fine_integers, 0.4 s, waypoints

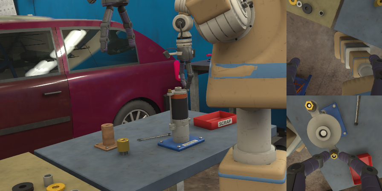R 294 -254 231, 0 0 -100, 65 -76 0, 15, tips 0 -16 146, 0 15 147. L 301 240 426, 0 0 -100, 0 -100 0, 126, tips 0 75 146, 0 -74 147. Base. Camera -158 1050 470, 43 -88 -19, -90 -43 -7
29429,-25382,23071,-29441,-10840,37,1521,0,-1641,14579,0,1540,14665,30088,23965,42615,-31405,5,16,12610,0,7456,14602,0,-7407,14654,0,0,0

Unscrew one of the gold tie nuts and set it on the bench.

29396,-25429,23230,-31257,2536,27,1519,0,-1628,14574,0,1553,14661,30084,23930,42623,-31407,5,1,12610,0,7457,14601,0,-7406,14654,50,-30,4
